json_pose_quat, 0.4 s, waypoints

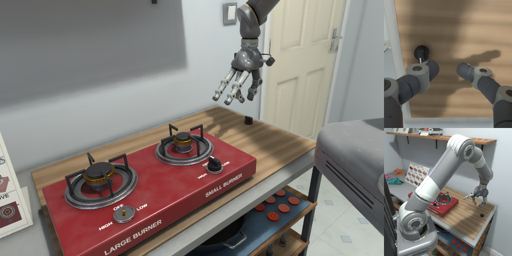R 611 166 968, -3 4 -100, -50 86 5, 22, tips 0 -24 176, 30 125 156, 0 22 178, -30 125 156. Base. Camera -275 455 1289, 90 -8 -43, -12 -99 -6
{"arm": {"position": [0.611, 0.166, 0.968], "rotation": [0.007, 0.261, -0.965, -0.023], "gripper": 0.022, "thumb": [0.000, -0.024, 0.176], "index": [0.030, 0.125, 0.156], "middle": [0.000, 0.022, 0.178], "ring": [-0.030, 0.125, 0.156]}, "base": [0.000, 0.000, 0.000]}

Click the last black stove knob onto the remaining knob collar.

{"arm": {"position": [0.660, 0.137, 0.932], "gripper": 0.023, "index": [0.030, 0.124, 0.156]}}
